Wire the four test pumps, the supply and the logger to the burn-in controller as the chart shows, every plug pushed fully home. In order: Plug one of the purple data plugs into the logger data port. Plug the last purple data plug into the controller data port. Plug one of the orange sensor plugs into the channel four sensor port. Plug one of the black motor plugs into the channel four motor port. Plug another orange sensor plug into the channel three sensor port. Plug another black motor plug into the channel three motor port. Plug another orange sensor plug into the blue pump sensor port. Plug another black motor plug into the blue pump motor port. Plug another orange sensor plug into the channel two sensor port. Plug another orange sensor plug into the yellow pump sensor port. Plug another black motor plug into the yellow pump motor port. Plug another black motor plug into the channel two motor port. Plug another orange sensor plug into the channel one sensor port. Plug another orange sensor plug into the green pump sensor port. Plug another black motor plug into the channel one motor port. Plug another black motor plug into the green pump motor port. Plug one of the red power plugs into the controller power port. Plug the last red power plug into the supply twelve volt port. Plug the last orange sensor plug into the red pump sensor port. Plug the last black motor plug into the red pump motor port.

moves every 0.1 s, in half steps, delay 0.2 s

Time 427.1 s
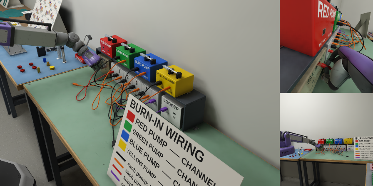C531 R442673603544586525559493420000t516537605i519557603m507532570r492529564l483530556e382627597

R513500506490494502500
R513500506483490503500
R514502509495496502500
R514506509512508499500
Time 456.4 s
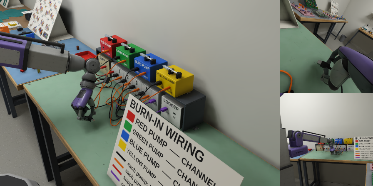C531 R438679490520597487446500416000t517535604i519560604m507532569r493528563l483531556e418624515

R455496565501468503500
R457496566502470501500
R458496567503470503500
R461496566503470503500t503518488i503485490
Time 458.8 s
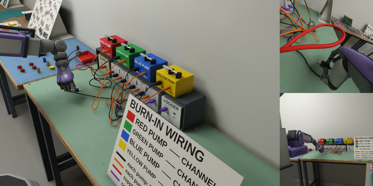C531 R413676542520598504518500402000t518535604i520561604m507532569r493528563l483531556e376619551

R486498516500498500500
R471494535500496500500
R460492550500494500500
R457492555500494500500
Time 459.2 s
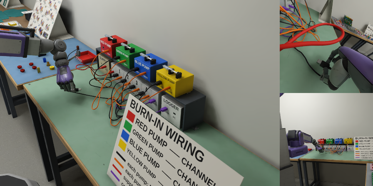C531 R412676544520598504519500402000t518535604i520561604m507532569r493528563l483531556e375619552

R458490558501494498500
R460486559500492500500i500490495
R463482558502490501500
R466480559502488501500t502513493i501488494
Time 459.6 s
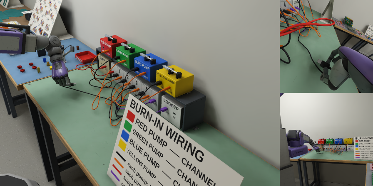C531 R403674555521598504523499403000t518535604i520561604m507532569r493528563l483531556e368618560

R469476558502488501500t502510495i502492496
R472472557502486501500
R476468557504484500500
R480464557504482500500t501510494
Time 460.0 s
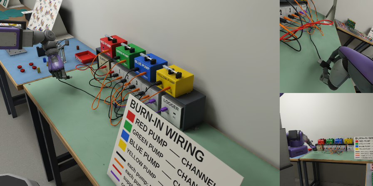C531 R396669569520598507532500405000t519535604i519561604m507532569r493528563l483531556e359614571

R491456553505482498500
R500450548504482495500
R511444543506482492500
R519442535509480491500t502511494i501490494
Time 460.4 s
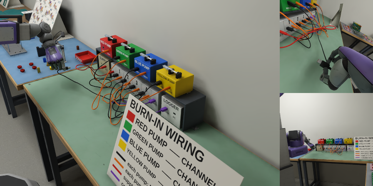C531 R394662579520597511542502409000t518535604i520561604m507532569r493528563l483531556e356609575

R526442530509480491500
R530442527509482491500t502513493i501489494
R534442527509482491500t502515491i502487492
R538446524510482492500t502517490i503486491
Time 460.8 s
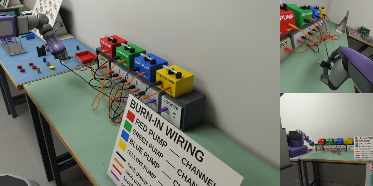C531 R398651586524595519554503416000t518535604i519560604m507532569r493528563l483531556e355601577

R543454522510484493500t503518489i501483489
R549464518510488493500t504520487i498482487
R556474517508490493500t505520487i502482488
R560484514507492494500i503483489
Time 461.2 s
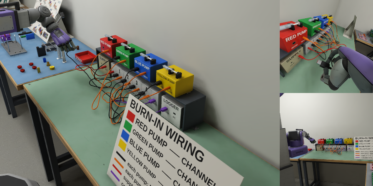C531 R407640592526593528564505423000t517535604i520560604m507532569r493528563l483531556e360592576

R560494512t504520486
R560500512
R558508513497502503500t503519488i503485491
R552516515492506507500t502514491i502489494
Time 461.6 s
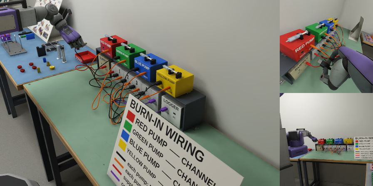C531 R418639595526591531567506426000t518535604i519560604m507532569r493528563l483531556e367591577

R547524517490508513500t502510494i501493497
R543530517488510517500
R533528515488508517500
R522520510489506515500
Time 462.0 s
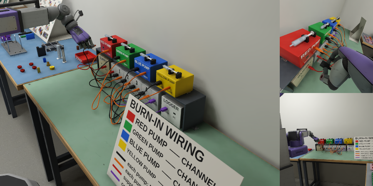C531 R428643598521594525563506423000t519535605i518560604m507532569r493528563l483531556e379593584

R509510504
R503502499497502503500
hold
hold
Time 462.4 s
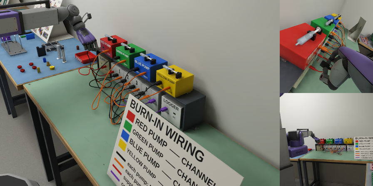C531 R432647600514597519560507420000t519535604i518561605m507532569r493528563l483531556e388595592

hold
hold
hold
hold
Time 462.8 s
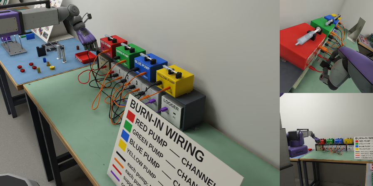C531 R432647600515597518560506420000t519535604i518561605m507532569r493528563l483531556e388595592

hold
hold
R507498503500496500500
R516496507500490500500
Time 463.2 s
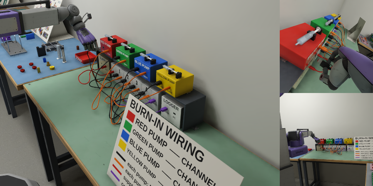C531 R432647600515597518560506420000t519535604i518561605m507532569r493528563l483531556e388595592

R521496512500488500500
R520496509500490500500
R515498507
R509498504
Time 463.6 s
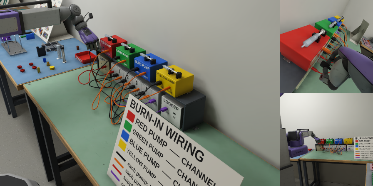C531 R435646602513597519565506424000t519535604i518561605m507532569r493528563l483531556e391595593

R505498504504502502500t500510494i502491495
R504498502505504504500
hold
Rt502512494i502489494
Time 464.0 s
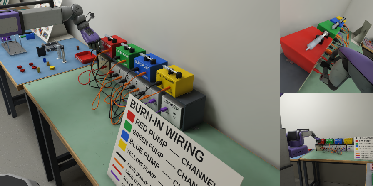C531 R437646604512597520565507424000t518535604i519561605m507532569r493528563l483531556e393595593

Rt502514492i502487492
Rt502515491i502486491
Rt502517489i503484489
Rt503519488i503483488
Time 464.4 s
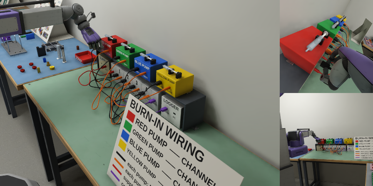C531 R437646603511597521564509424000t518535604i519560604m507532569r493528563l483531556e394594593

Rt503520487i501482487
hold
R500498500t504522484i505481486m500500501
R501498503503502499500t505529476i507475478l500500502
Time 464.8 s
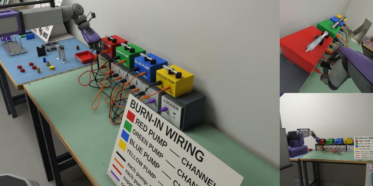C531 R437646604511597521564509424000t518535604i519560604m507532569r493528563l483531556e394594593

R505498504503502497500t505530475i507475477
R506498505505504494500i507474477l500500501
R506498505506506492500t505530474
R508500506502504490500
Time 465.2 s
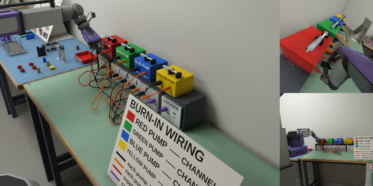C531 R437646604513597522563509423000t517536604i519560604m507532570r493528563l483531556e394594593

R510500507499502488500i507473476
R509498509501502489500
R509498509506504492500
R512500508512506497500
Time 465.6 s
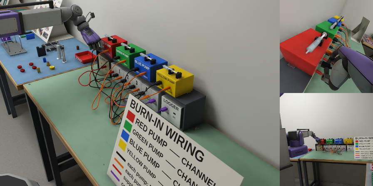C531 R438647604520595523561506421000t516537604i519561604m507532570r493528563l483531556e392596594

R514500508515506500500
R514498508513506501500
R513500510507506503500
R513500510502504501500t507528476i507472475
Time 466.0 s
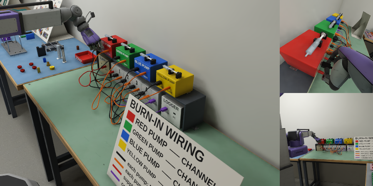C531 R439647605523593530558512419000t515537603i518561604m507532570r493528563l483531556e392596592

R512500508498504499500
R514500508
R516500509500500500500
R514500508502498501500
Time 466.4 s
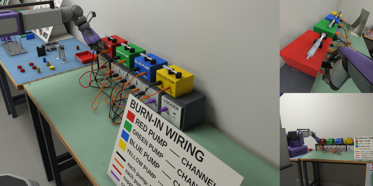C531 R440646606524592530554513417000t514538603i518561604m507532570r493528563l483531556e393596593

hold
hold
R504500502495496498500
R497498497491492496500t508522484i506477483
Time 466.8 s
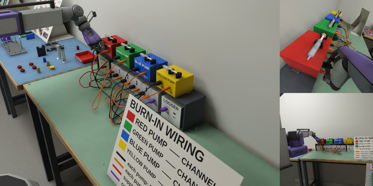C531 R440646606524592531554514417000t512538603i518562604m507532570r493528563l483531556e394596594

R495498496t502508495i502491495r500500499
R497498497496496498500t498500500i500501500r500499500
Rr499500500
Rt499499500i500501500r500501500
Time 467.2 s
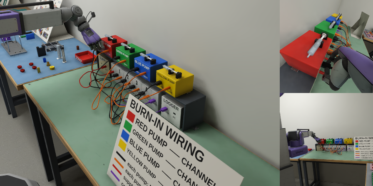C531 R440647606525593528557510418000t514537604i519562604m507532570r493528563l483531556e392596594

R499498497r500501500
Rt499497499i499502500
Rt500493501i499505500m500501505r500500503l500500503
Rt503493501m500502510r499500503l500500505
Rt504496500i499502500m500502511r499501509l500501509
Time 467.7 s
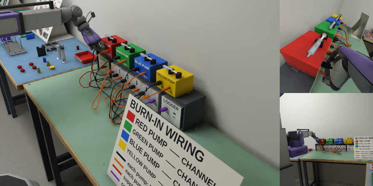C531 R440647606525593528557509419000t512534603i518565604m507532570r493529564l483531557e392596594

Rt504499500i500499501m499503510r499501506l500501506
Rm499501503
Rm500501503r500501503l500500505
Rt501500500i500499500m500501503r500501503
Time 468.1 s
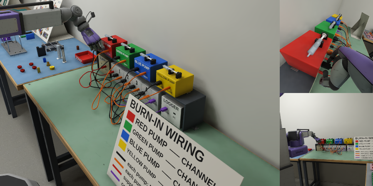C531 R439647606525593528557509419008t516528604i517568605m506535583r492530573l482531564e392596594

Rr500501503
Rr500501502l500501502
R492488494l500501502
R481472485
R461456471t500496500i500503500
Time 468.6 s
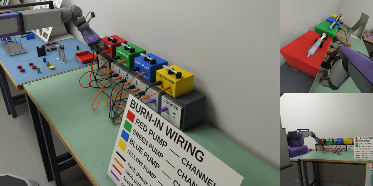C531 R439646606525593528557509419008t517529604i518567605m506536586r492531577l482531569e392596594

R441446455t499493501i499507500
R425444444t500497500i500502500
R416450439t499497500i499503500
R412458438t499495501i499505499
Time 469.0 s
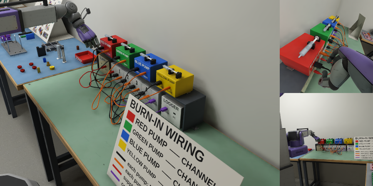C531 R431638600525593528557509419015t517524605i517572606m506536586r492532578l482532570e381588585

R416462439t498491503i498509502
R428468445t498489507i498510507
R446476460t499492506i499508508
R467486476t500495505
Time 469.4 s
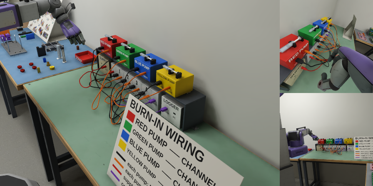C531 R416630589525593528557509419023t516519606i516577606m506536586r492532578l482532570e369583576

R485492489
hold
hold
hold
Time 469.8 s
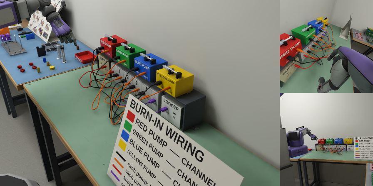C531 R408627584525593528557509419035t515510613i515585614m506536586r492532578l482532570e362580570

hold
hold
hold
hold
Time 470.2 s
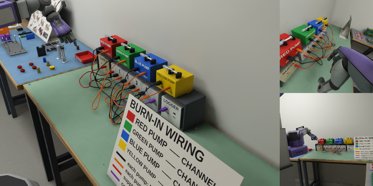C531 R408627584525593528557509419035t515510613i515585614m506536586r492532578l482532570e362580570

hold
hold
hold
hold
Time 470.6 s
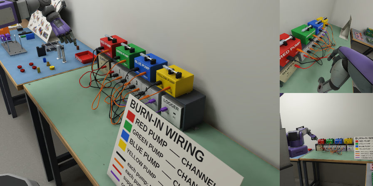C531 R408627584525593528557509419035t515510613i515585614m506536586r492532578l482532570e362580570

done
